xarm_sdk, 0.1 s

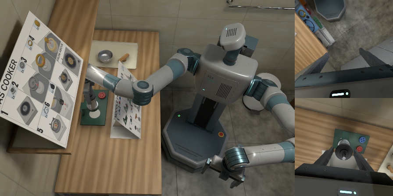R 485 -654 226, 0 0 -100, -87 -50 0, 84. L 646 161 347, 0 0 -100, 0 100 0, 128. Base. Camera 1101 -14 1505, -50 -22 -84, -45 89 4
right.set_servo_cartesian([485.3, -653.5, 225.9, 179.8, 0.1, -60.3])
right.set_gripper_position(555)
left.set_servo_cartesian([645.6, 160.6, 347.1, 180.0, -0.1, -179.9])
left.set_gripper_position(850)
base.move(0.0, 0.0, 0.0)

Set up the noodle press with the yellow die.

right.set_servo_cartesian([485.2, -653.2, 226.3, 179.9, 0.2, -30.3])
left.set_servo_cartesian([645.4, 160.8, 347.2, 180.1, 0.0, -180.0])
base.move(0.0, 0.1, 0.0)
